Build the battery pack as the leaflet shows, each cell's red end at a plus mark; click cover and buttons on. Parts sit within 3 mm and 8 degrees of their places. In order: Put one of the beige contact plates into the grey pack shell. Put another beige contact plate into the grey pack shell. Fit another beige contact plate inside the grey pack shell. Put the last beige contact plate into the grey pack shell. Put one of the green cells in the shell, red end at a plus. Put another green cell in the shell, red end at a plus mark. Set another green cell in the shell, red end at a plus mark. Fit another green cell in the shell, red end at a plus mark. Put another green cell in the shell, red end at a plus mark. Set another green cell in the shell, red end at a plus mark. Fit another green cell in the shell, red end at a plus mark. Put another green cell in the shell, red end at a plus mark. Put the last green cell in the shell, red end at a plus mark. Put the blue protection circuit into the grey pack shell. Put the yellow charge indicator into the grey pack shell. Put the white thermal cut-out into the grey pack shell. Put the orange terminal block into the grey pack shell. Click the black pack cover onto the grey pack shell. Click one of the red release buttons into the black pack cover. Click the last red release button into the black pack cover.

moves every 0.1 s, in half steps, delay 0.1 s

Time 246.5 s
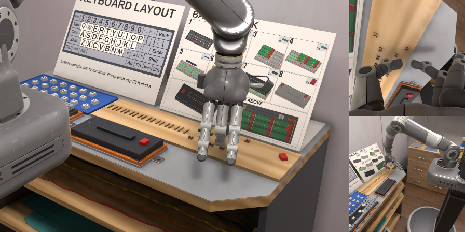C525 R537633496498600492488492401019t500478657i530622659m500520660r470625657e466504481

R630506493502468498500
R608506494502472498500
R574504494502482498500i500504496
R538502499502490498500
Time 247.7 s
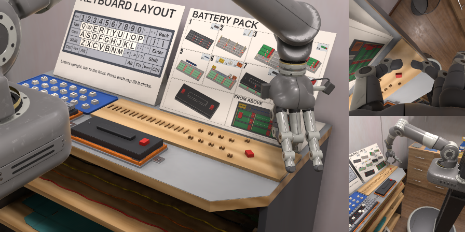C525 R566634494501600493513493401019t500478658i530622659m500520660r470625657e483512476

R424498514500486500500t500498500m500502500
R430500512500488500500e450474515
R458500505500492500500
hold
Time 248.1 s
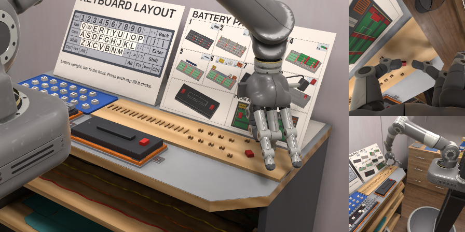C525 R550634497502600494523494403023t500476658i530622659m500522660r470625657e473506479

hold
hold
R488500502
R478500502
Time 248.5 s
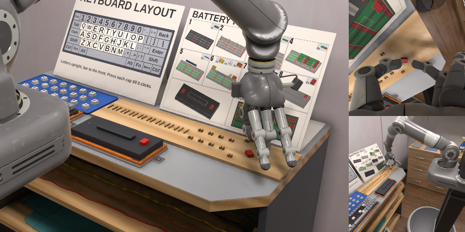C525 R550634497502600494523493403023t500476658i530622659m500522660r470625657e472506479

R484500502
hold
hold
hold
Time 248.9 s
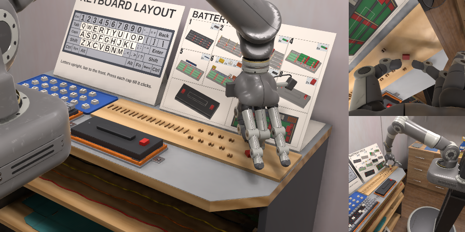C525 R547634498502600494523493403023t500476658i530622659m500522660r470625657e471505479

hold
R498512498498498500500
R498522498
R498526500500498500500
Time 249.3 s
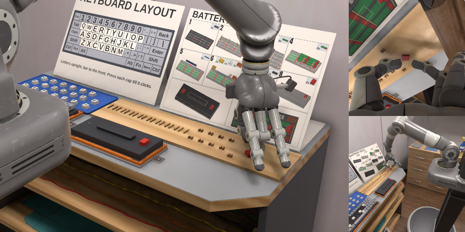C525 R547637497502600493524493403023t500476658i530622659m500522660r470625657e471507480

R498522500
R498516500
R500512500
hold
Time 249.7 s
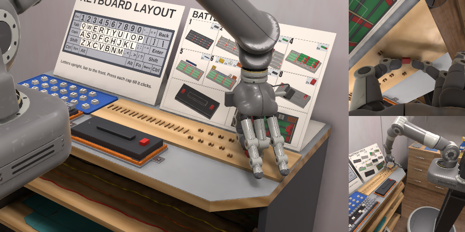C525 R547641497502600493524493403023t500476658i530622659m500522660r470625657e472509480

hold
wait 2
Rt500505500i500503498m500495500
Rt500506500
Rm500495500
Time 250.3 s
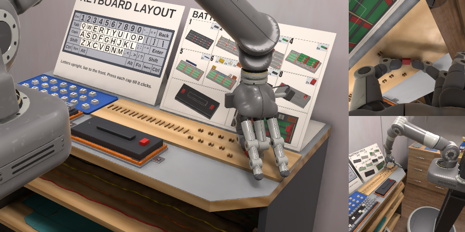C525 R547641497502600493524493403019t500477658i530623658m500520660r470625657e472509480

Rt500504500m500495500
Rt500499500m500498499
Rt500500498i500497503m500495497r500498501
Rt500501498i500493506r500494505
